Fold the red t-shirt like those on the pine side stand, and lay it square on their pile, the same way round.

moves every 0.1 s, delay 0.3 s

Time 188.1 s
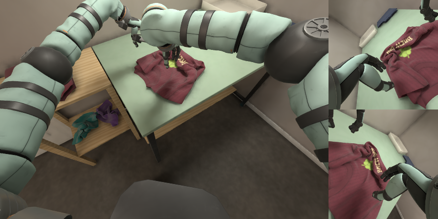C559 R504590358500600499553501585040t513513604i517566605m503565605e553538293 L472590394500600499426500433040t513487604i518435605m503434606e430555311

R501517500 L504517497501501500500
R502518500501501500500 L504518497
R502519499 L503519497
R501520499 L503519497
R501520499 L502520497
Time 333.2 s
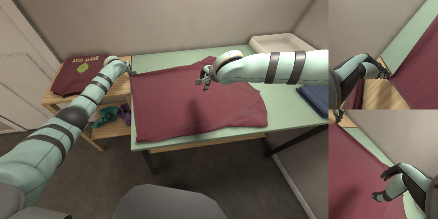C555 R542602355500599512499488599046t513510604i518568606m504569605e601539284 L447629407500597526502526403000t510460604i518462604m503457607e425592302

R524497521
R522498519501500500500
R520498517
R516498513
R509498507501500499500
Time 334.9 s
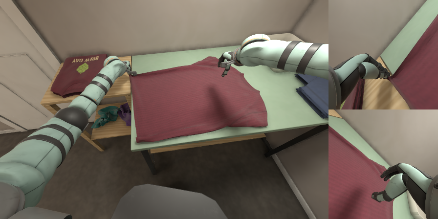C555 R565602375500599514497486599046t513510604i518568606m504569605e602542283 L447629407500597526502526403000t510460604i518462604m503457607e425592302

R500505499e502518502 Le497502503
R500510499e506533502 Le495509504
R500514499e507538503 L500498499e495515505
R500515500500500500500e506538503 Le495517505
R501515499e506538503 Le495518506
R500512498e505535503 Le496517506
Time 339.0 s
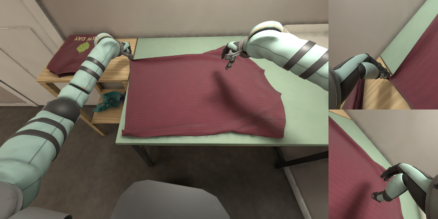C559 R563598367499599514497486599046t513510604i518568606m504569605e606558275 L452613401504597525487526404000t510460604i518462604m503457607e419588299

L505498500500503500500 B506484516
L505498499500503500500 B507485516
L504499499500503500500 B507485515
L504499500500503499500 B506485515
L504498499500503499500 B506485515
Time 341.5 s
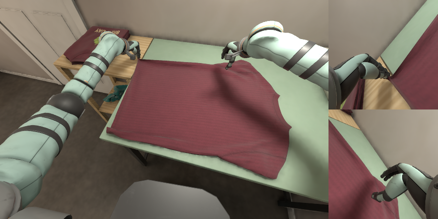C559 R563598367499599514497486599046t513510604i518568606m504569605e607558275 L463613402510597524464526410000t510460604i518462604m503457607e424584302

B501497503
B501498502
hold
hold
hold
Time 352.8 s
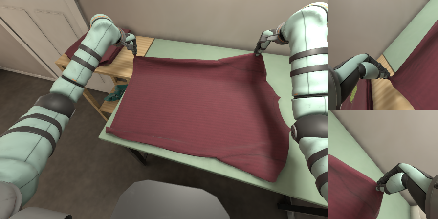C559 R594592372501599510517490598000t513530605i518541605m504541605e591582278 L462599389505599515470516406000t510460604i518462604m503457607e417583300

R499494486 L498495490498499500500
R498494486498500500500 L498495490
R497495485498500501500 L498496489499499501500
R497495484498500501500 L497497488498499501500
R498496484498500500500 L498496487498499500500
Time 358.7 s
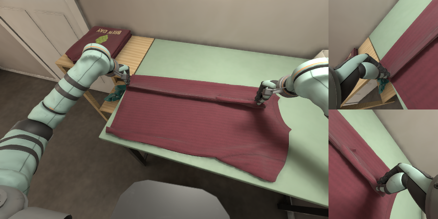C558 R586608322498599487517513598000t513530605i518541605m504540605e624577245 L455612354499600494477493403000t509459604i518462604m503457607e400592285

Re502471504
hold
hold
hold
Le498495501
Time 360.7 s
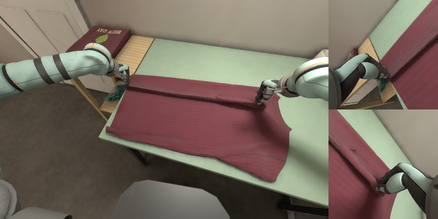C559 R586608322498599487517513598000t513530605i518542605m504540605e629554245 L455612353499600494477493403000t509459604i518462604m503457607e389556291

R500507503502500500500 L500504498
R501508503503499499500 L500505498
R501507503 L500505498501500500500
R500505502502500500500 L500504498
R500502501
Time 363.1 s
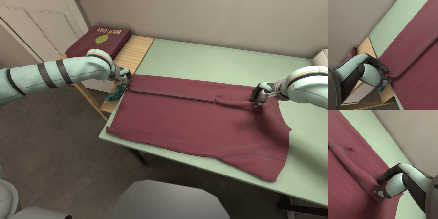C559 R587613325498600492517508598028t513519604i518559606m503560605e628558246 L455616353499600495478495403023t513477604i518443605m503440605e389558290

Rt500501500
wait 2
R499493499 L500493498
R499487498 L500487498
R500483498501500499500 L499484498501500500500
R499482498502500499500 L499482498
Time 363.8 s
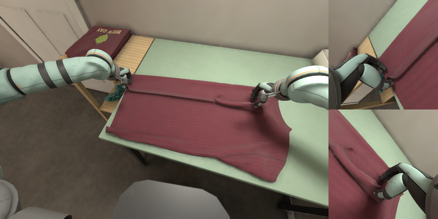C559 R587613325498600492517508598031t513518605i518561605m504561605e628558246 L455616353499600495478495403031t513482604i518439605m503439605e389558290

R499482497502500500500 L500482497501500499500
R499482495502500500500 L501482495
R499482493502500500500 L501482492501500500500
R499483491503500500500 L502484488502500500500
R498485488 L502486485
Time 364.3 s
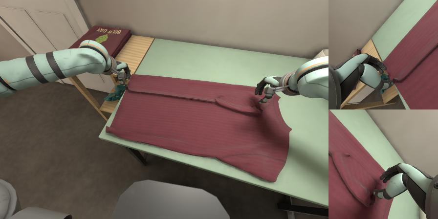C559 R586604324499600494517506598031t513518605i518561605m504561605e629554245 L455607352500600497478497403031t513482604i518439605m503439605e388554290

R497488486502500499500 L502487484501500500500
R497490487 L502489485501500500500
R498492489501500500500 L502492487501500499500
R499495494 L501495492
L500498497
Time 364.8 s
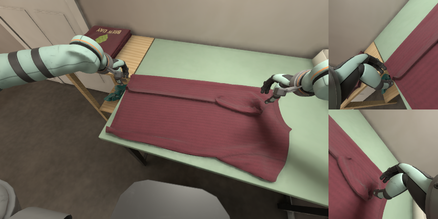C559 R586597319500600499517501599031t513518605i518561605m504561605e631548240 L456600345499600499478499402031t513482604i518439605m503439605e385549287

hold
R500499499
B499500500
B491500499
B476501498
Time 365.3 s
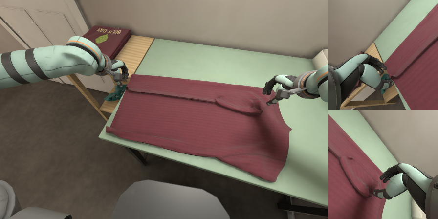C559 R585596317500600500517500599031t513518605i518561605m504561605e631547238 L457598343500600500478500402031t513482604i518439605m503439605e384548286

R499496495 B461502497
B453503497
B451503497
B456502497
B468501497
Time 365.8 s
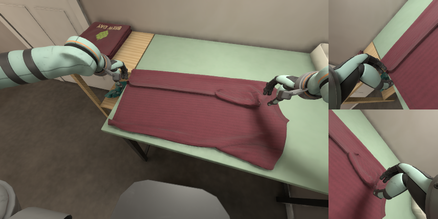C559 R585596315500600499517501599031t513518605i518561605m504561605e632546238 L456598341500600500478500402031t513482604i518439605m503439605e384547286

B484501498
hold
hold
hold
hold
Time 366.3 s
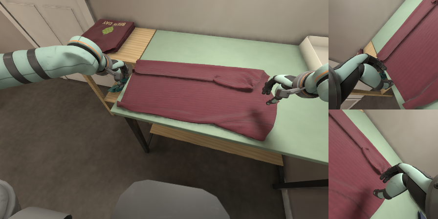C558 R585596318500600500517500599031t513518605i518561605m504561605e632547241 L457598344500600500478500402031t513482604i518439605m503439605e385549289

hold
hold
hold
hold
hold
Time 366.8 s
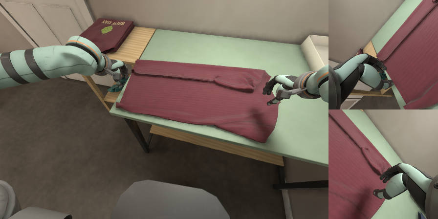C558 R585595317500600500517500599031t513518605i518561605m504561605e631546238 L457598343500600500478500402031t513482604i518439605m503439605e384548286

hold
B493500500
B480500500
B465500500
B457500499
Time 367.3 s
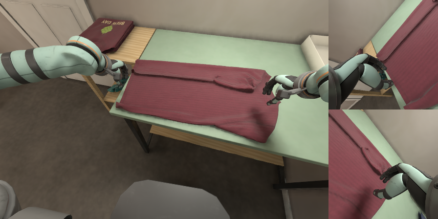C559 R585596317500600499517501599031t513518605i518561605m504561605e631547238 L457598343500600500478500402031t513482604i518439605m503439605e384548286

B459500499
B470500500
B486500500
hold
hold
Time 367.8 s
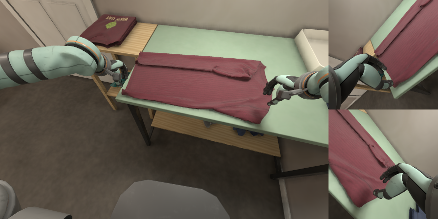C558 R585595317500600501517499599031t513518605i518561605m504561605e632547242 L457597343501600501478501402031t513482604i518439605m503439605e385548290

hold
hold
hold
hold
hold
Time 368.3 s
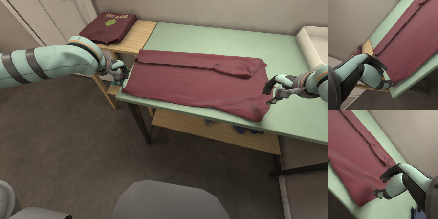C559 R585596316500600499517501599031t513518605i518561605m504561605e631547237 L457599342500600499478500402031t513482604i518439605m503439605e384548285

hold
hold
R499501496t500497500i500502500m500503500 L502501498500499500500t500499500i500501500m500501500
R498505492i500503500 L505503497t500496500i500502500
R498509492 L507506498500498500500t500499500i500501500
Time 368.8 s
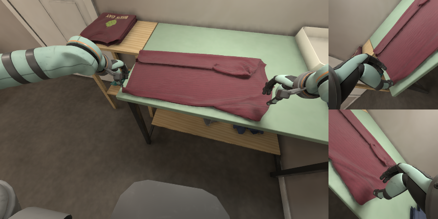C559 R585596317500600499517501599031t513518605i518561605m504561605e631547238 L457598343500600500478500402031t513482604i518439605m503439605e384548286

R498510492500499500500 L508508499500497500500t500495499i500503499m500502499
R498511492 L507509499t499501500i501500500m500501500
R498513492 L507509498501498500500i500499500
R498513493 L506511498501498500500
R498514494501499500500 L505512498500498500500m500499500
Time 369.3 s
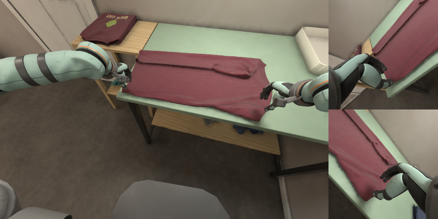C559 R584600314500600500516500599036t513515605i518564605m504564605e632548236 L460602343500600500481500402025t513479604i518442605m503441605e387551289

R498515495 L504512499
R499515497 L502513499
R500514498 L500513499
R500513499 L500513499
R499513499 L500512499
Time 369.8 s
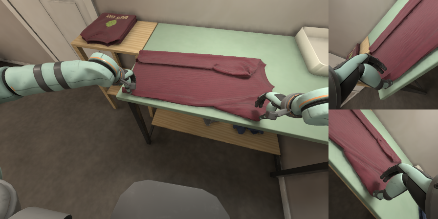C559 R584609311500600500515500599036t513515605i518564605m504564605e632551235 L463609342500600500484500401028t512481604i518440605m503440605e390556291

R499512499 L500511499
R500510499 L500510499
R500508499 L500508499
R500504499
L499500499
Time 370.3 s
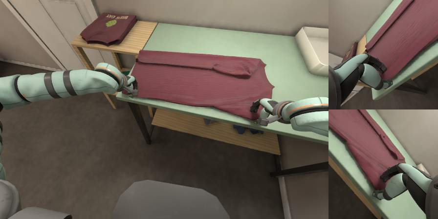C559 R583617311500600500515500599036t513515605i518564605m504564605e632556235 L463617342500600500484500401028t512481604i518440605m503440605e390561291

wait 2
Rt500504500i500497500m500498500 Lt500498500i500501500m500502500
Rt500506500i500495500m500496500 Lt500495500i500504500m500505500
hold
Rt500505500i500495500m500496500 Lt500496500i500504500m500505500
Rt500504500i500495500m500496500 Lt500497500i500504500m500505500
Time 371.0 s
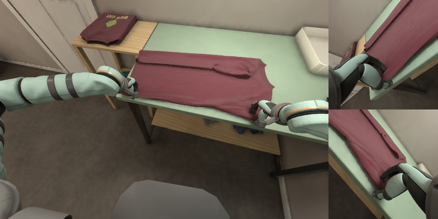C559 R584619311500600500515500599035t513516605i518564605m504563605e632558235 L463619342500600500484500401028t512481604i518440605m503440605e390562291

Rt500504500i500495500m500496500 Lt500497500i500504500m500505500
Rt500504500i500495500m500496500 Lt500497500i500504500m500505500
Rt500504500i500495500m500496500 Lt500496500i500504500m500505500
Rt500504500i500495500m500496500 Lt500496500i500504500m500505500
Rt500504500i500494500m500496500 Lt500496500i500504500m500505500
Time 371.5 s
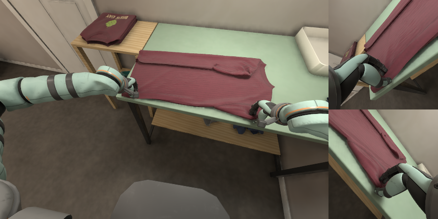C559 R584619311500600500515500599021t513523605i518556605m504557605e632558235 L463619342500600500484500401015t513475604i518446605m503447605e390562291

Rt500505500i500494500m500496500 Lt500496500i500504500m500505500
Rt500505500i500494500m500496500 Lt500496500i500505500m500506500
Rt500505500i500493500m500496501 Lt500496500i500505500m500506500
Rt500505500i500493499m500495500 Lt500496500i500505500m500506499
Rt500506500i500492498m500495500 Lt500495500i500506499
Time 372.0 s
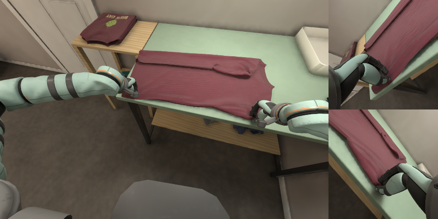C559 R584619311500600500515500599009t513529605i518549606m504551605e632558235 L463619342500600500484500401004t513470604i518452605m503454606e390562291

Rt500507499m500494499 Lt500495500i500506498
Rt500508499i500495499m500494500 Lt500494500
Rt500504498i499497499m500494499 Li500501500
Rm500493499 Lt502485494i499509497m501505498
Rt501513496i499492497m500496497 Lt503472487i497518491m502509495
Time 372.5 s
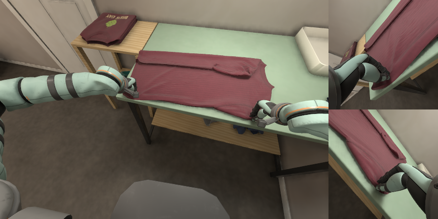C559 R584619311500600500515500599001t513532606i518544606m504546606e632558235 L463619342500600500484500401000t513466605i518458605m503461605e390562291

Rt503526490i498484493m501493495 Lt505466481i496525487m502512493
Rt504537483i497478489m501490493
Rt505538480i496477487m501489493 Lt505471484i496521488m502509495
hold
Lm501508494
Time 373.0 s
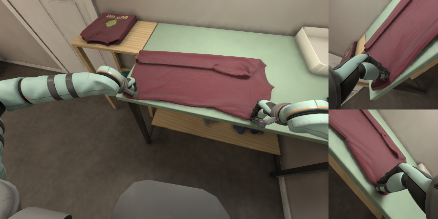C559 R584619311500600500515500599000t512531606i518542605m503542606e632558235 L463619342500600500484500401000t512458603i519460605m503464604e390562291

Lt505473484i496521488m501509494
hold
Lm501505497
hold
hold
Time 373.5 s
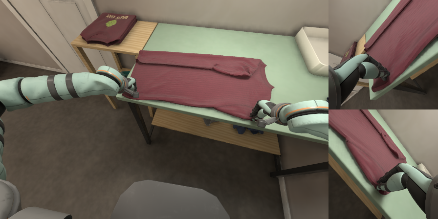C559 R584619311500600500515500599000t512533606i519542606m503543605e632558235 L463619342500600500484500401000t512456603i519460605m504467602e390562291

R500494499 L500495499501500500500
R500490499501500500500 L500493499
R500487500 L500491500502500500500
R500485501502500500500 L500490500
R500485502 L500490500502500500500
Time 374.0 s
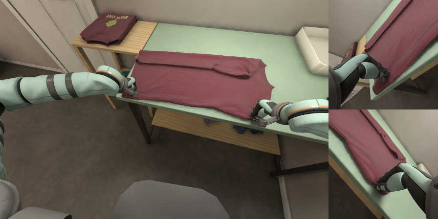C559 R584618311500600501515499599000t512533606i519542606m503543605e632557235 L463618342500600501484501401000t511454602i518461605m504468602e390562291

R500484502502500500500 L500489501502500500500t502510503i499497501m499490504
R501484503 L500489501502500499500t501510503i500497500m499490503
R501484504502500499500 L499490501502500499500t501510503
R501485505502500499500 L499490503502499500500t500508503i501500499
R501485506502500500500 L500490504503500500500t500507502i501501499
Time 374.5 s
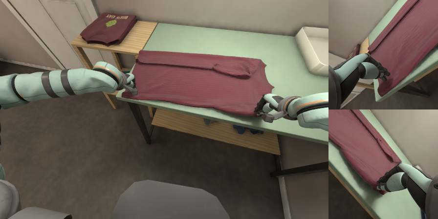C559 R584610312500600504515496599000t512533606i519542605m503543605e632554235 L463613343500600504484504401000t511455602i518459605m504467601e390560291

R502485509503501500500 L501491504t500506502m498493504
R502487510 L501491505502500500500t499510502i501499500m498493504
R502488510502500500500 L501492506502500500500t499506502i500501500m498494504
R502488511502500500500 L500493506502500499500
R502490511502500499500 L500493505502500499500t498506502
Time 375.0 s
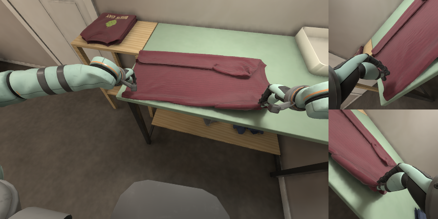C559 R585603317501600508516492598000t512533606i519542605m503543605e632551235 L463609346501600508485508402000t512454602i520459604m504465601e390558291

R502491511502500499500 L500494505502500500500t498507502i501500501
R502492510502500500500 L501495505i501499501
R501493508 L501496504501500500500t498508502
R501496504501500500500 L500497502t497508502
R500498500
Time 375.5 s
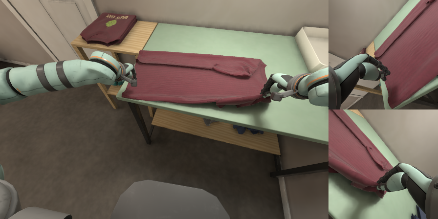C559 R586598323502599511516489598000t512533606i519542605m503543605e631551238 L464606349502599511485511402000t512455602i521459605m504465601e390558292

Lt497507502
hold
Lt497506501
Li501500500
hold
Li501500500
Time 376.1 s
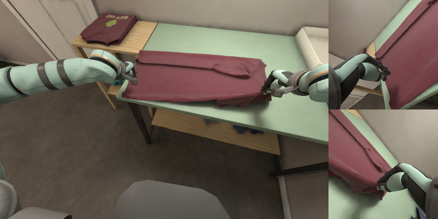C559 R587597325501599512516488598000t512533606i519542605m503543605e631551239 L464605351502599512485512402000t512456601i521459605m504465601e391558292

L498498497499500500500t496510502i501496501m499490504
L495499493498500500500t496522504i502487503m498480505
L492500491497500500500t496533504i502475503m497470505
L491500490496500500500t496529503i501477501m499472503
L490501490496499501500t499519500i500484499
L490503490496499501500t501508499i499492498m502493499
L491504491496500500500i498497499
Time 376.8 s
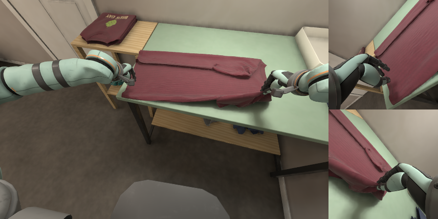C559 R587597325501599512516488598000t512533606i519542605m503543605e631551239 L462605348502600508485508402022t509478605i524442608m501443606e389556291

L493504491497500500500t502501500i497499499
L494505493498500501500i497500499
L496506495498500500500i497500499
L498507497t501500500i498500500
L499508499t501499500
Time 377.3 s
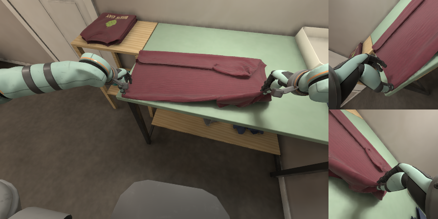C559 R587597325501599512516488598000t512533606i519542605m503543605e631551240 L457608343501600502485502401045t510490604i521432606m503432605e386555287

L500509499
L500510499t501499501i499501500
L500511499
L500511499t501500500e504505503
L500510499
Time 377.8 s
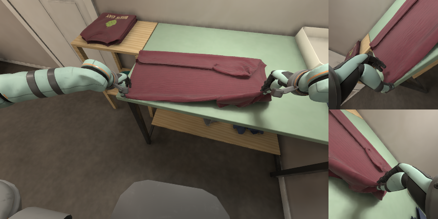C559 R587597325501599512516488598000t512533606i519542605m503543605e631551240 L456613342501600500485500401045t512489604i519432606m503432605e385557287

L500508499
L500505499
hold
hold
Lt500499500i500501500m500501500
